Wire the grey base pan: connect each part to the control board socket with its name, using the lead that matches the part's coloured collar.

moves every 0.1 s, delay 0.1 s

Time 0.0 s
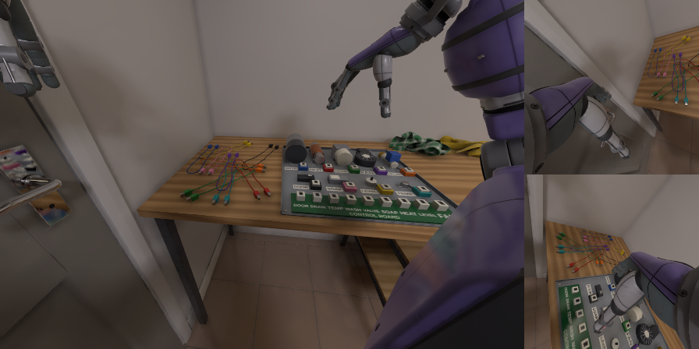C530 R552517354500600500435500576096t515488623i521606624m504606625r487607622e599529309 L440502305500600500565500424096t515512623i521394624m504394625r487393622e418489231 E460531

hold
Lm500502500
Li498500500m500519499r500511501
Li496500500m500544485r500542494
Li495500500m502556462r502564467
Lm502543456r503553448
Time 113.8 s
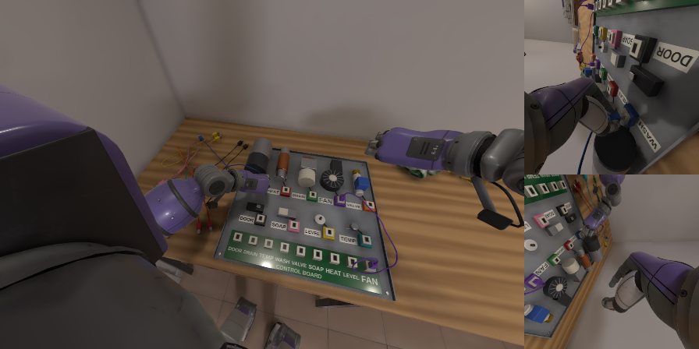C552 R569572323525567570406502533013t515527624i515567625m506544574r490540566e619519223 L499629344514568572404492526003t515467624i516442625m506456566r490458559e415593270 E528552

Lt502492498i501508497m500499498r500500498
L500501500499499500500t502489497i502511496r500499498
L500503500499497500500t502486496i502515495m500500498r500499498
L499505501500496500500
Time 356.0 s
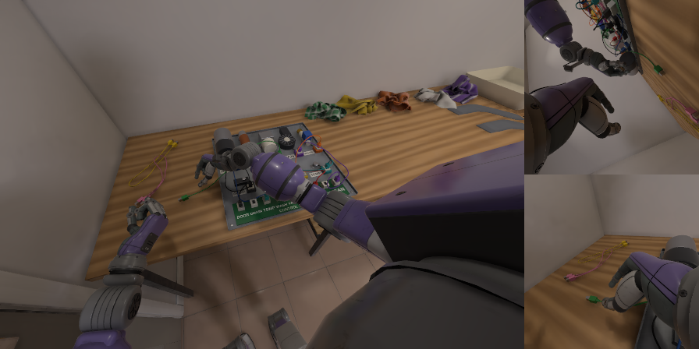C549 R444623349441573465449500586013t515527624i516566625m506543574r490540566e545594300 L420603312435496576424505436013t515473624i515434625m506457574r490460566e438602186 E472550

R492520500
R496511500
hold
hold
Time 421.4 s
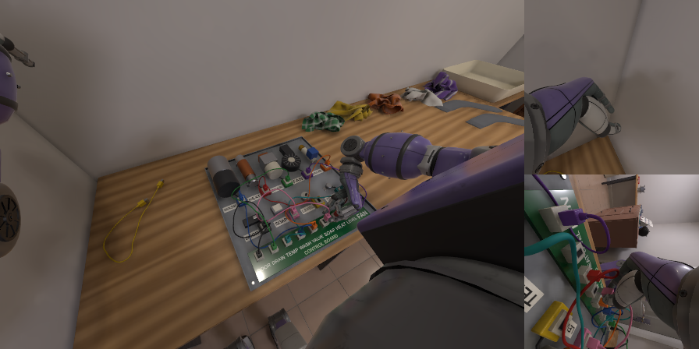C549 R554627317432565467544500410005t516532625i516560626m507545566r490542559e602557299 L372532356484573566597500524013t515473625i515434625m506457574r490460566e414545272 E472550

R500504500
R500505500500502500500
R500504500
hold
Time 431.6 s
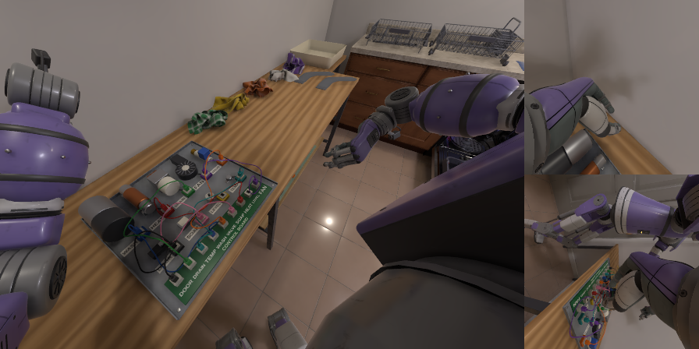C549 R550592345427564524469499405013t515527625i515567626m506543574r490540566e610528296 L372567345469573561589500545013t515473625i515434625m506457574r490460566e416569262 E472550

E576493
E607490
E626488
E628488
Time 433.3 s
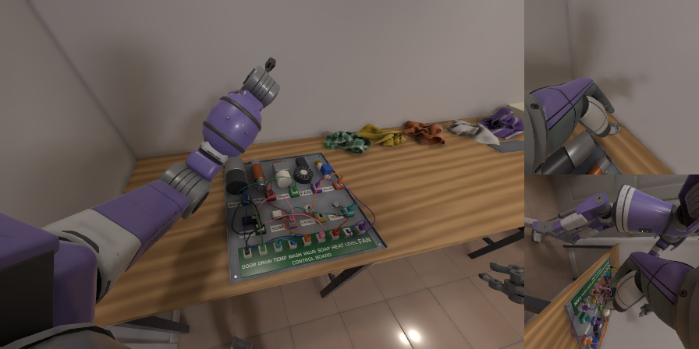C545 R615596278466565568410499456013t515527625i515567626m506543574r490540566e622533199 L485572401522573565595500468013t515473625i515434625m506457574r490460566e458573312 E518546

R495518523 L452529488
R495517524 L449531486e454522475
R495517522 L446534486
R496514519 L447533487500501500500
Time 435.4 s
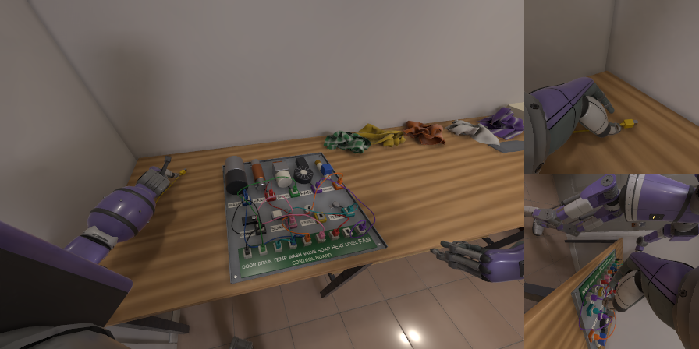C545 R611609294466565568410499456013t515527625i515567626m506543574r490540566e620557211 L405633383523573565594500467013t515473625i515434625m506457574r490460566e408590270 E518546

hold
L500500501
R500501501 L500499501
hold
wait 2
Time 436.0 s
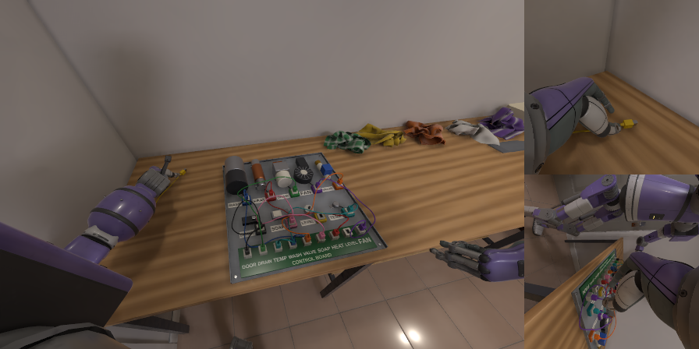C545 R611609295466565568410499456013t515527625i515567626m506543574r490540566e620557212 L405633383523573565594500467013t515473625i515434625m506457574r490460566e408590270 E518546

L503505509500504500500
L507510518500507500500
L508514520500507500500
L507515517500505500500
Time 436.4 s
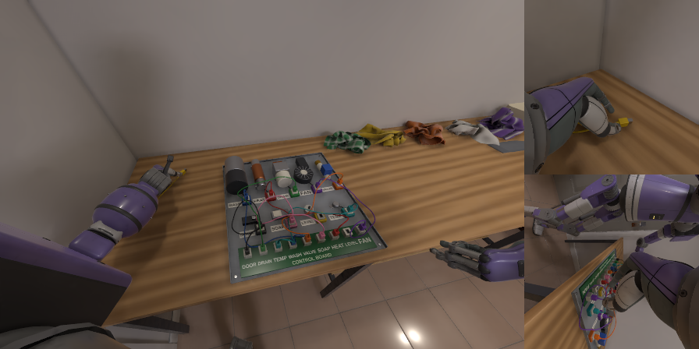C545 R611609295466565568410499456013t515527625i515567626m506543574r490540566e620557212 L407636388527573563592500461013t515473625i515434625m506457574r490460566e409589273 E518546

L505513511
L503509506t500496500i500503500
Lt500494500i500505500
Lt500494500i500505500
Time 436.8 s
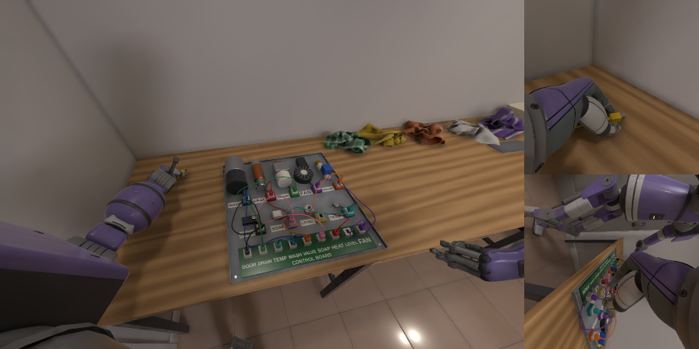C545 R611609295466565568410499456013t515527625i515567626m506543574r490540566e620557212 L409640392529573562591500458011t515472625i515435626m506457574r490460566e414590278 E518546

L500501500t500494500i501505500
Lt499494499i500505500
Lt499494499i501505500
Lt499497499i500502499
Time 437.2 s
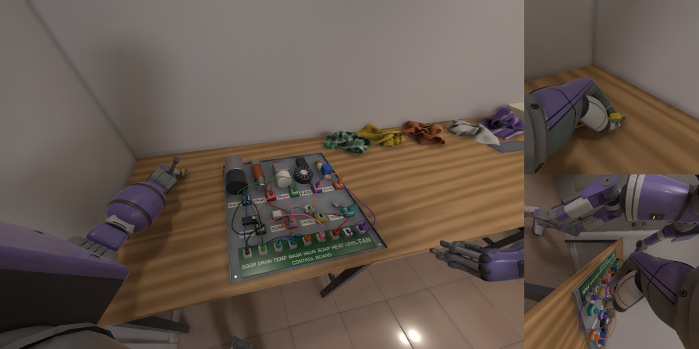C545 R611609295466565568410499456013t515527625i515567626m506543574r490540566e620557212 L409641392529573562591500458003t516466625i516440626m506457574r490460566e414590279 E518546

Lt500493498i501506498m500500499r500500499
Lt500489496i501510496m500500497r500500497
hold
Lt499494498i501506498m500500497r500500497
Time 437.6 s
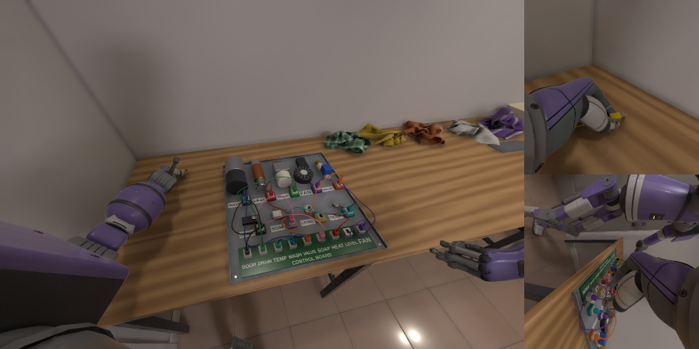C545 R611609295466565568410499456013t515527625i515567626m506543574r490540566e620557212 L409641392528573562591500458002t516465624i516441625m506456572r490460564e414590279 E518546

Lt499495499i501505499m500500497r500500497
Lm500500497
Lm500500497r500499498
hold
L500500500
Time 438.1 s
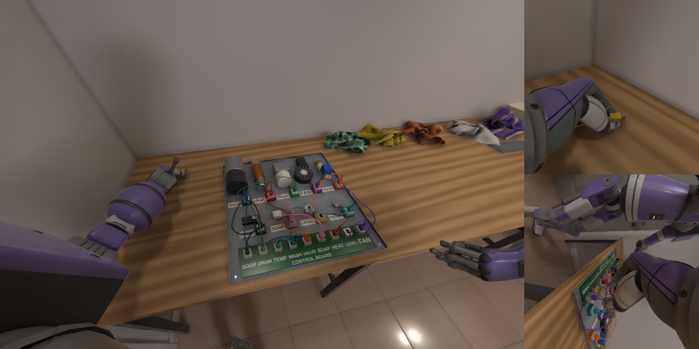C545 R611609295466565568410499456013t515527625i515567626m506543574r490540566e620557212 L409641392528573562591500458002t516465625i516440626m506456568r490459560e414590279 E518546

L500495500
L499488500
L499478501e488491499
L500469500
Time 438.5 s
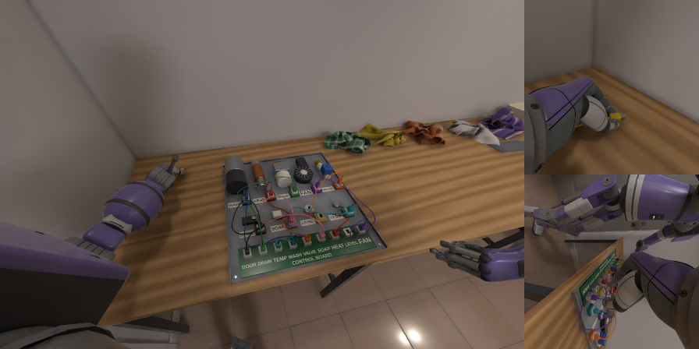C545 R611609295466565568410499456013t515527625i515567626m506543574r490540566e620557212 L409637392528573562591500458002t515465625i516440626m506456568r490459560e413590278 E518546

L500460499
L501454496500500501500
L502446493504497506500t501494498
L503442490509494511500i501506498m500500499e490497491
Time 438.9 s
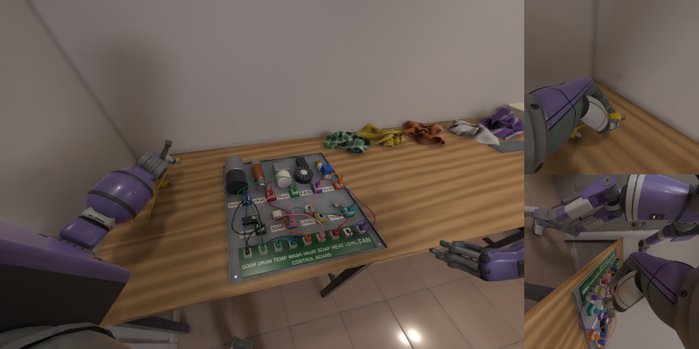C545 R611609295466565568410499456013t515527625i515567626m506543574r490540566e620557212 L409620391527573563591502459002t515465625i516440626m506456568r490459560e406585277 E518546

L504441487514491515500t502493498i501507497r500499499e495501491
L505441485516490518500t501492498i501509497m500499498r500499498e500504493
R500499500 L505439484517489520500t501491497i501509497m500499497e505505497
L505442484517488520500t501489497i501510497r500499498e507505502
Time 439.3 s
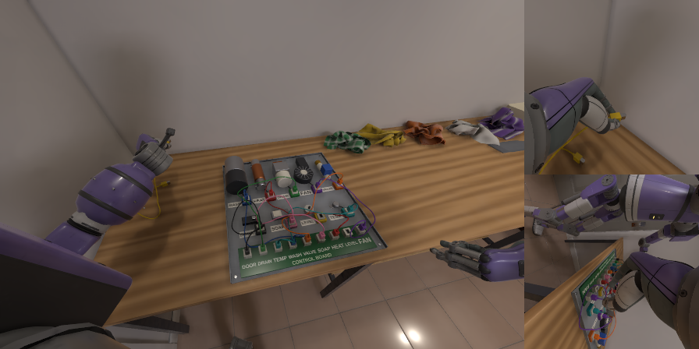C545 R611609295466565568410499456013t515527625i515567626m506543574r490540566e620557212 L410594386502562578592529474002t516466625i516441625m506456566r490458559e404584273 E518546

L505442484518487521500t501488496i502511496m500500498r500499498e507503506
L505443484518487521500m500500498e507502509
L505442485518487521500e507499512
L505443485517487520500e506497515
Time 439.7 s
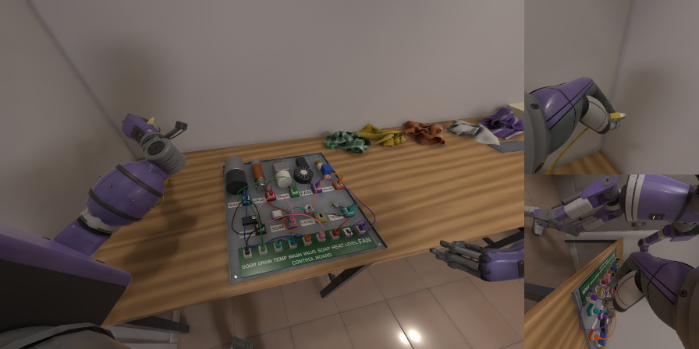C545 R611609295466565568410499456013t515527625i515567626m506543574r490540566e620557212 L411569379472538588581559501002t516465624i516441625m507455563r490457556e406586275 E518546

L505443486516487519500e504494516
L504443487516487519500e503492518
L503442488515488518500e502489518
L503442488514488516500e500487519
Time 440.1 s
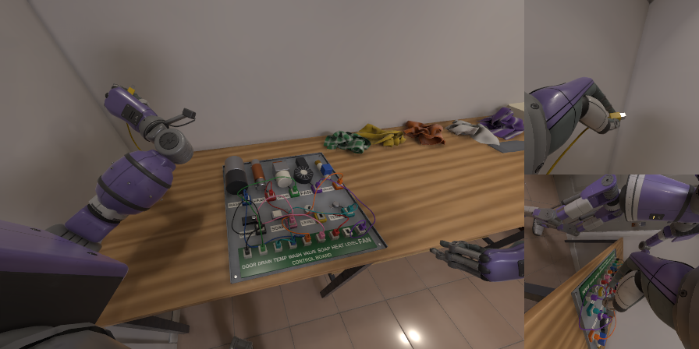C545 R611609295466565568410499456013t515527625i515567626m506543574r490540566e620557212 L412544373449506586560575529002t516465624i516441625m507455563r490457556e408583281 E518546

L502441489513490514500t501491497i501510497e499484519
L502442491511491513500t501492498i501508498e499482519
L502440492509493510500t501493498i501507498e499480519
L501439493507495508500t501495499i501505499m500500501r500500501e500479519
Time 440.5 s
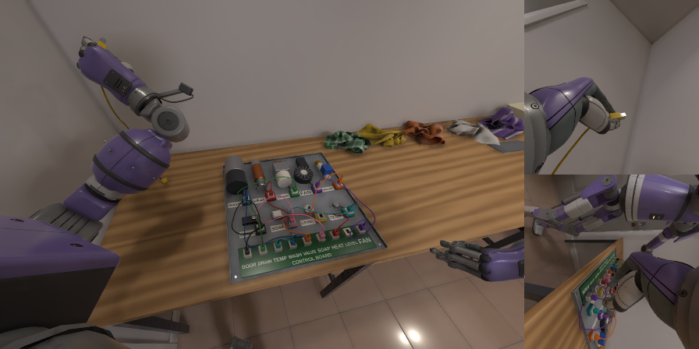C545 R611609295466565568410499456013t515527625i515567626m506543574r490540566e620557212 L412518369439481577539578550003t516465624i516441625m507455563r490457556e408577289 E518546

L501446495m500500503r500501502e501481517
L500454497501499502500i501506498e502483515
L500466498e502487512
L500475499t500493498i501507498e502490510
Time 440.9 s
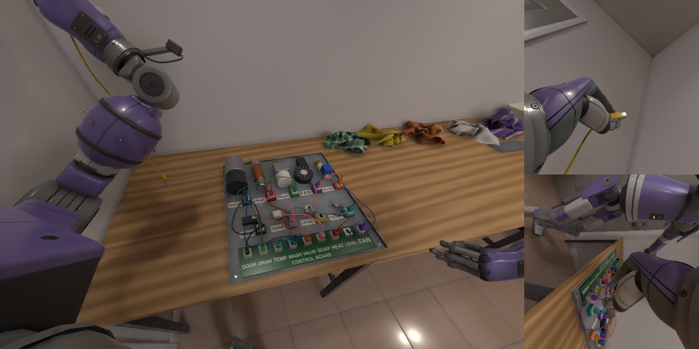C545 R611609295466565568410499456013t515527625i515567626m506543574r490540566e620557212 L412497367437475573533577555003t517466625i516441625m507455565r490458558e408569297 E518546

L501487500t500491497i501508497
L500495500t499494498i500505498
hold
Li501505499m500501501r500500501
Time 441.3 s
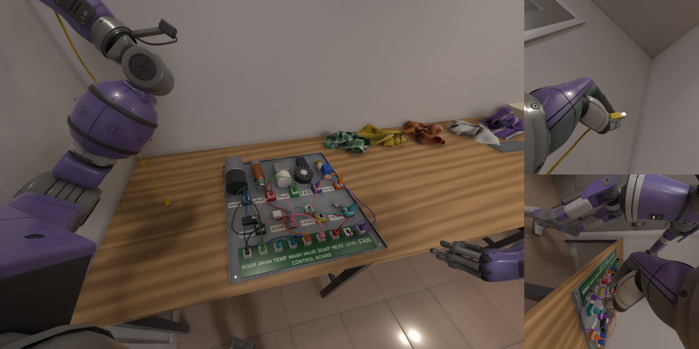C545 R611609295466565568410499456013t515527625i515567626m506543574r490540566e620557212 L412491366437475573533577555003t516466624i516441625m507455565r490458558e409566299 E518546

Lt500495499
hold
hold
hold
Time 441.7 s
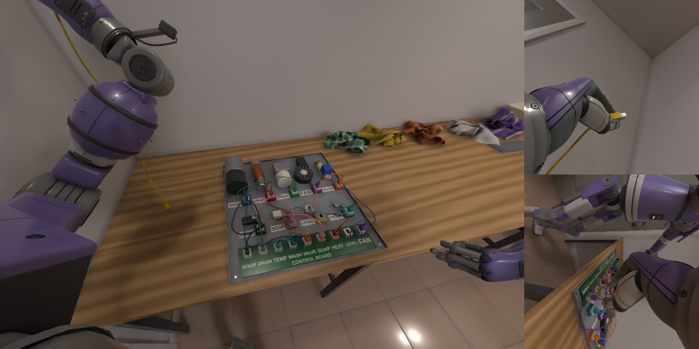C545 R611609295466565568410499456013t515527625i515567626m506543574r490540566e620557212 L412492366437475573532577555003t516466625i516441626m507456566r490458559e409567299 E518546

hold
hold
hold
hold
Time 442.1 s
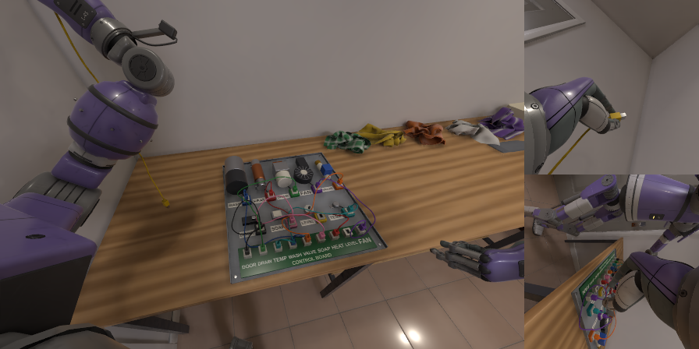C545 R611609295466565568410499456013t515527625i515567626m506543574r490540566e620557212 L412492366437475573532577555003t516466625i516441626m507456566r490458559e409567299 E518546

hold
hold
hold
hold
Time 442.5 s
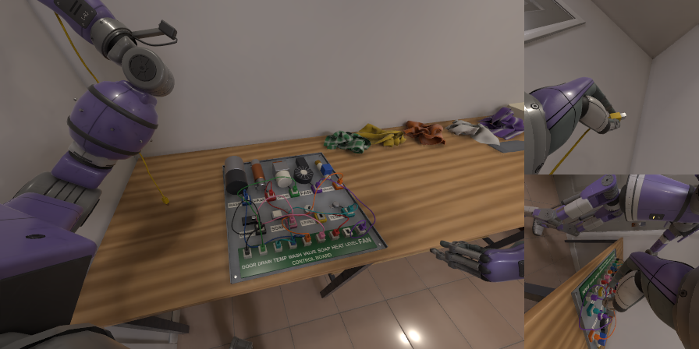C545 R611609295466565568410499456013t515527625i515567626m506543574r490540566e620557212 L412492366437475573532577555003t516466625i516441626m507456566r490458559e409567299 E518546

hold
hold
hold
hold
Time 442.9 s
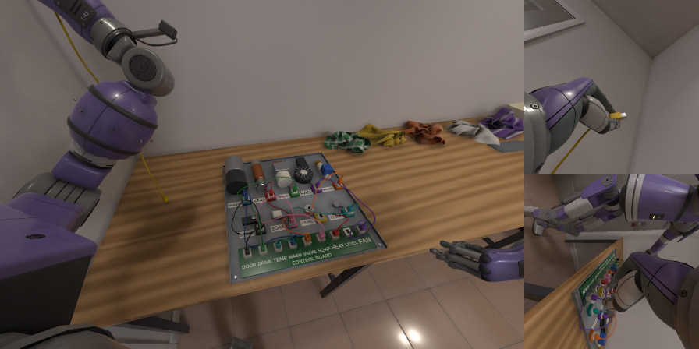C545 R611609295466565568410499456013t515527625i515567626m506543574r490540566e620557212 L412492366437475573532577555003t516466625i516441626m507456566r490458559e409567299 E518546

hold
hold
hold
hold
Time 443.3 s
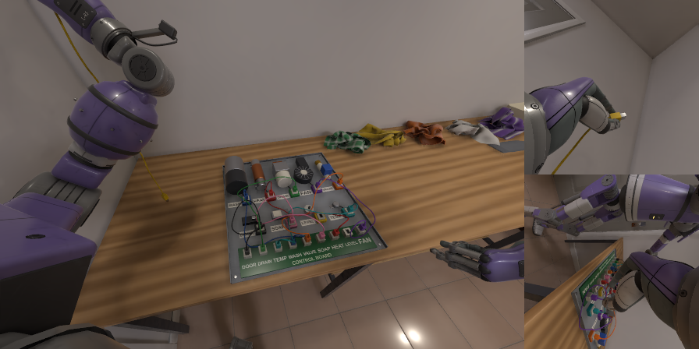C545 R611609295466565568410499456013t515527625i515567626m506543574r490540566e620557212 L412492366437475573532577555003t516466625i516441626m507456566r490458559e409567299 E518546

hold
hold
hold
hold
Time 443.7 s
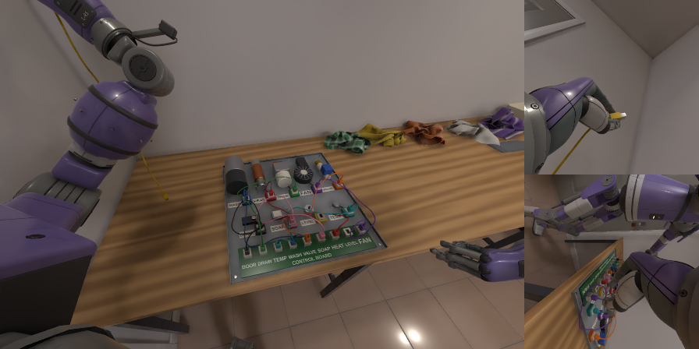C545 R611609295466565568410499456013t515527625i515567626m506543574r490540566e620557212 L412492366437475573532577555003t516466625i516441626m507456566r490458559e409567299 E518546

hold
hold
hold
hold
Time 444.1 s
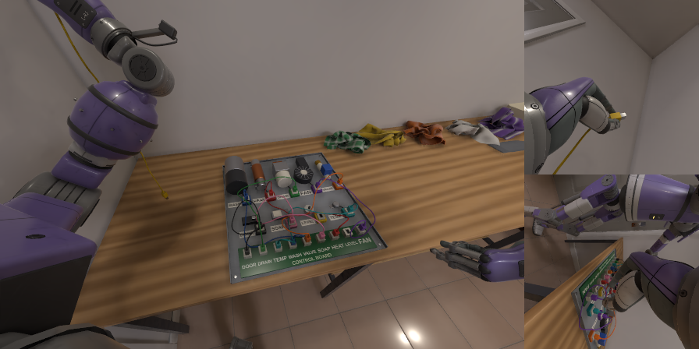C545 R611609295466565568410499456013t515527625i515567626m506543574r490540566e620557212 L412492366437475573532577555003t516466625i516441626m507456566r490458559e409567299 E518546

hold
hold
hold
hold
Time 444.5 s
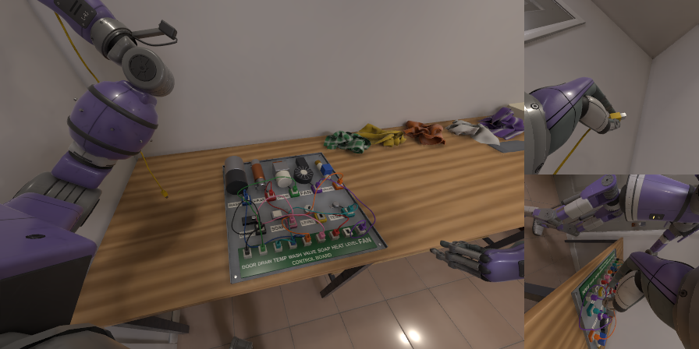C545 R611609295466565568410499456013t515527625i515567626m506543574r490540566e620557212 L412492366437475573532577555003t516466625i516441626m507456566r490458559e409567299 E518546

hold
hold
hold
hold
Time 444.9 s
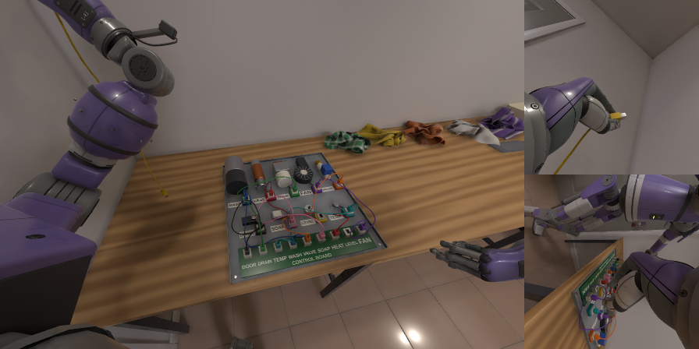C545 R611609295466565568410499456013t515527625i515567626m506543574r490540566e620557212 L412492366437475573532577555003t516466625i516441626m507456566r490458559e409567299 E518546

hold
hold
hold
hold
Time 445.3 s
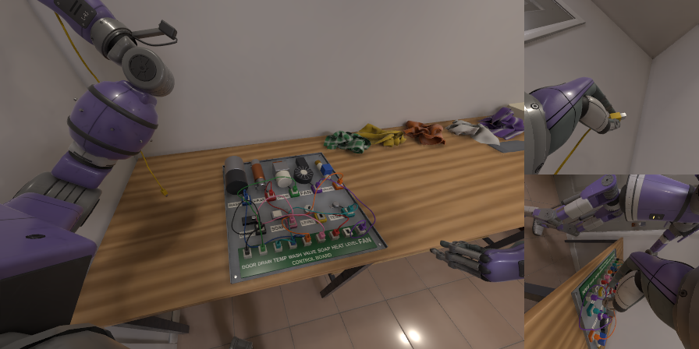C545 R611609295466565568410499456013t515527625i515567626m506543574r490540566e620557212 L412492366437475573532577555003t516466625i516441626m507456566r490458559e409567299 E518546

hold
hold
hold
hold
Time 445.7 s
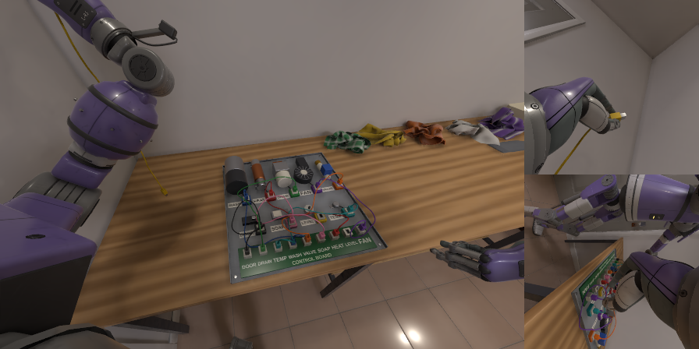C545 R611609295466565568410499456013t515527625i515567626m506543574r490540566e620557212 L412492366437475573532577555003t516466625i516441626m507456566r490458559e409567299 E518546

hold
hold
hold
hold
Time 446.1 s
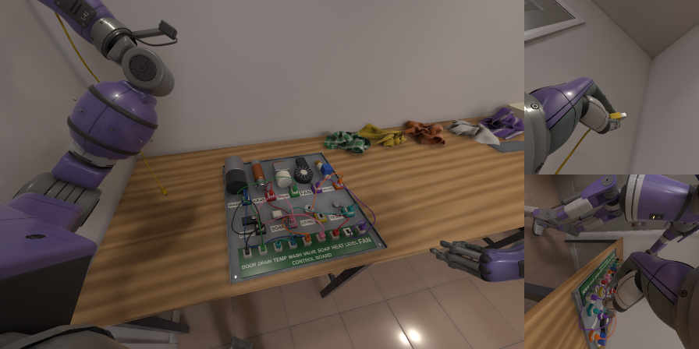C545 R611609295466565568410499456013t515527625i515567626m506543574r490540566e620557212 L412492366437475573532577555003t516466625i516441626m507456566r490458559e409567299 E518546

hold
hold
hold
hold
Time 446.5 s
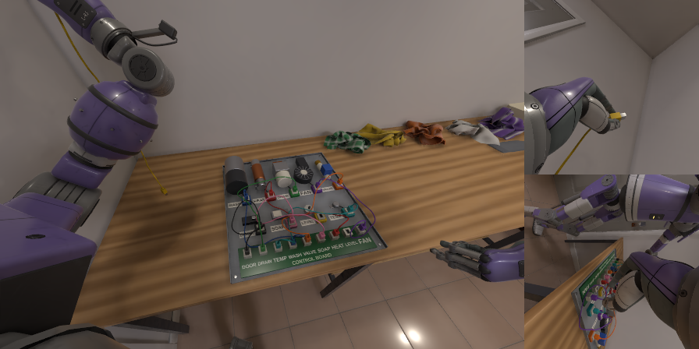C545 R611609295466565568410499456013t515527625i515567626m506543574r490540566e620557212 L412492366437475573532577555003t516466625i516441626m507456566r490458559e409567299 E518546

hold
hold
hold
L502500496499497497500
L505500491498494493500
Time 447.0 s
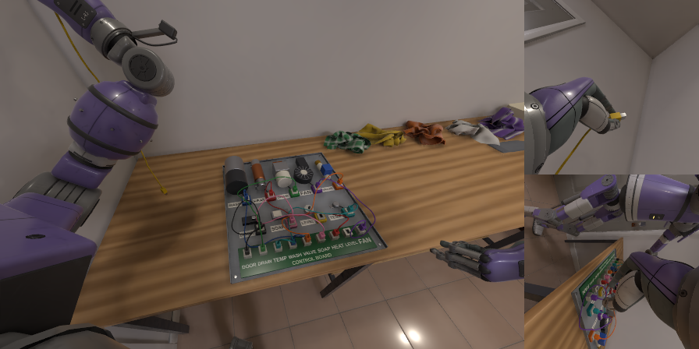C545 R611609295466565568410499456013t515527625i515567626m506543574r490540566e620557212 L412492366437475573532577555003t516466625i516441626m507456566r490458559e409567299 E518546

L509499485497492491500
L511499480496492490500
L511500477495493489500
L510500477495494489500
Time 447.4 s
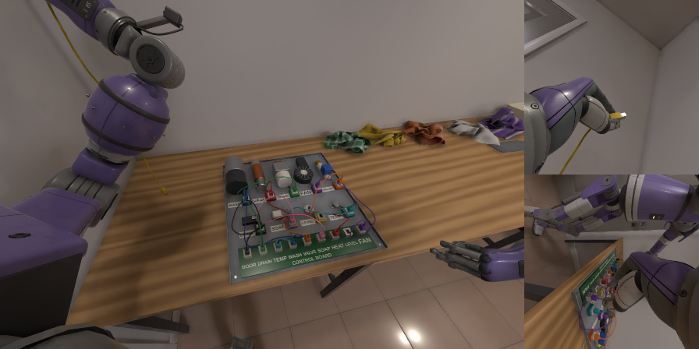C545 R611609295466565568410499456013t515527625i515567626m506543574r490540566e620557212 L415492360428485568536575555003t516466625i516441626m507456566r490458559e416568304 E518546

L510500477494494489500e526502512
L510499477494495490500e532504512
L510499477493496490500e537505512
L510500477493497489500t501494498e540504512
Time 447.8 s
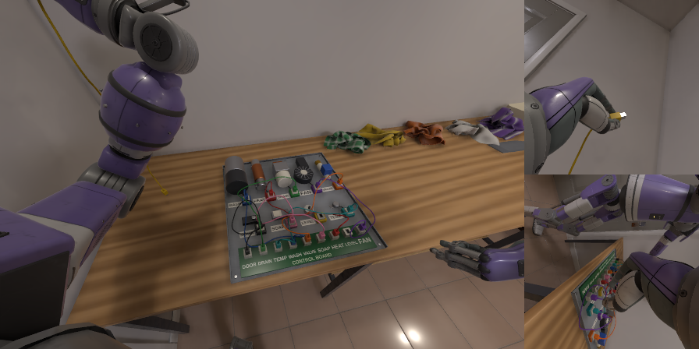C545 R611609295466565568410499456013t515527625i515567626m506543574r490540566e620557212 L419493351422503562543574552003t516466625i516441626m507456566r490458559e427569309 E518546

L509499476492498489500t502493498i501507498e543500512
L509499476491499489500t502491497i501508497m500499499r500500499e544497511
L509499476491500489500i501510497m500499498r500500498e546493510
L509499476490501489500t500490497e546488509
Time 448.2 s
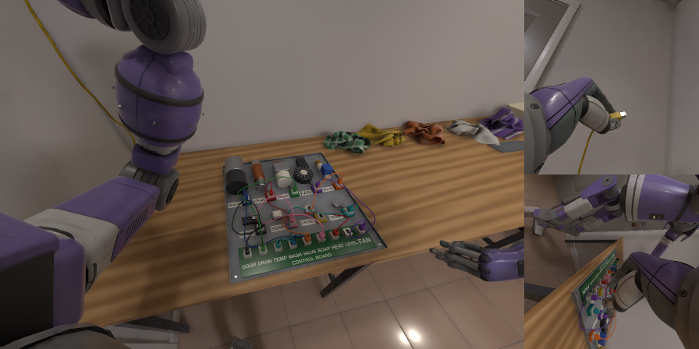C545 R611609295466565568410499456013t515527625i515567626m506543574r490540566e620557212 L423493341422522559554572544002t517465624i516441625m507456566r490458559e445569314 E518546

L508499477489503488500t500489496i502511496m500500498r500499498e541481509
L507499478488504488500t500489497m500500498e534475510
L506498482489505490500t500490498i502509497e526474509
L505501489490505492500t499491498i501508498e520479506
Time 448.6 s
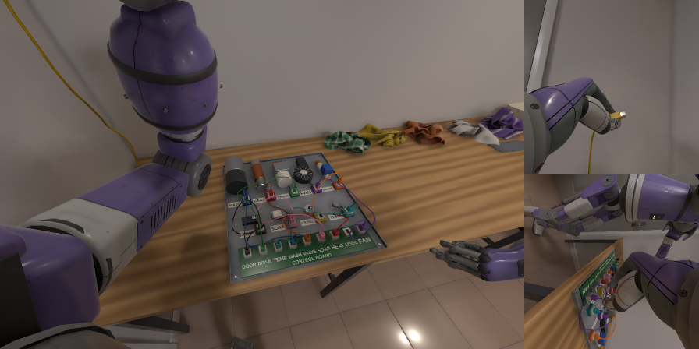C545 R611609295466565568410499456013t515527625i515567626m506543574r490540566e620557212 L427494331430544556567567531002t517465624i516441625m507455564r490457557e462562318 E518546

L509508495494503495500t499495499i500504499m500500501e513494500
L515518500m500500502r500501501e508512493
L524527503i501506498m500501503r500501502e507526487
L531534504499501500500e509533482
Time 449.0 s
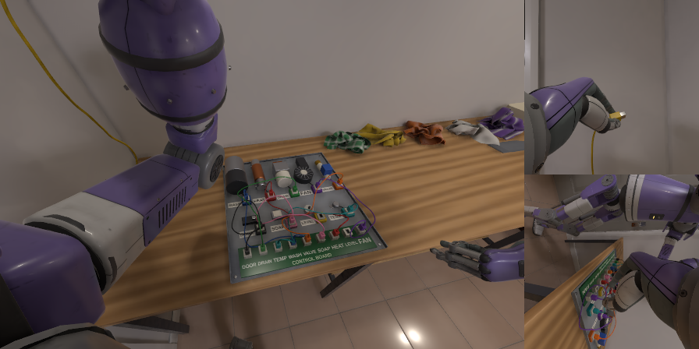C545 R611609295466565568410499456013t515527625i515567626m506543574r490540566e620557212 L431497328437554555574564522003t517465625i516440626m507455564r490457556e468559318 E518546

L537539503496503504500t500494498e507539477
R500500500 L541542503493505510500t500493498i501507498e504544472
L545544503489507515500t500491497i501508497m500499499e500545468
L546544503486510517500t500490497i501509497m500499498r500499499e497542466
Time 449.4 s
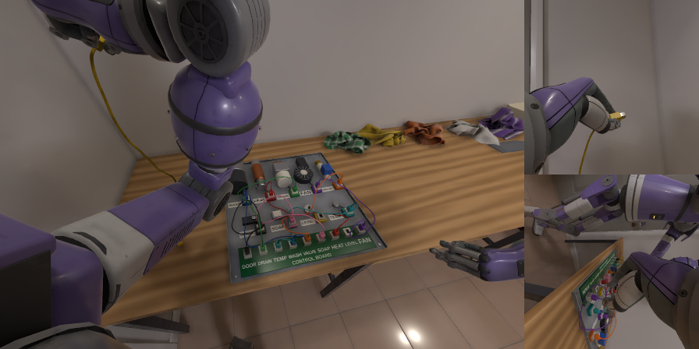C545 R611609295466565568410499456013t515527625i515567626m506543574r490540566e620557212 L446513329435552555570570516002t517466625i516441625m507456566r490458558e470576309 E518546

L547543502484512519500t500489497i501510497r500499498e495537464
L547542502483513521500i502511496m500500498e493532465
L547542501483514522500e492528467
L545540500483514522500t501489496i502512496e492523471
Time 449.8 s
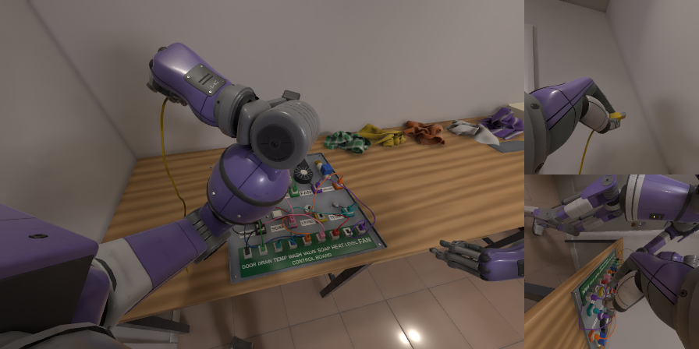C545 R611609295466565568410499456013t515527625i515567626m506543574r490540566e620557212 L465531330430545555548587489002t516465625i516441625m507455564r490457557e468592294 E518546

L544539500482515522500i502511496e493519474
L543536500483516521500e493514477
L541534500483517521500e493512479
L540534499483517521500e494510482
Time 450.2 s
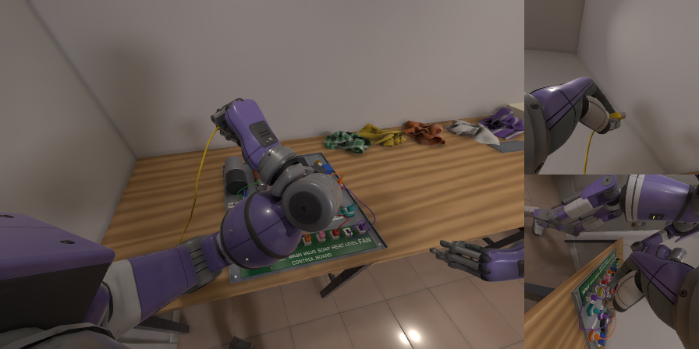C545 R611609295466565568410499456013t515527625i515567626m506543574r490540566e620557212 L484547330429537560513591460002t517465624i516441625m507455563r490457556e465600283 E518546

L539535499483517520500e495508484
L540534499483518519500e495506486
L539534499483519518500e496505488
L539534499483520518500e495502497
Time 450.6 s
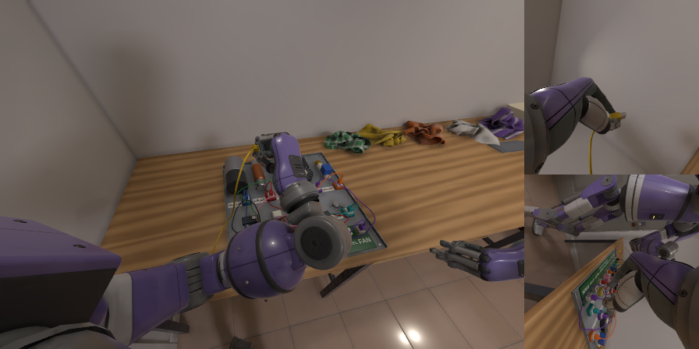C545 R611609295466565568410499456013t515527625i515567626m506543574r490540566e620557212 L501561330435532569475577441002t517466624i516442625m507455563r490457556e463603276 E518546

L539535499483521518500e495501501
L539534499483522517500e497500501
L539536498482522515500e499501499
L538536498482522514500
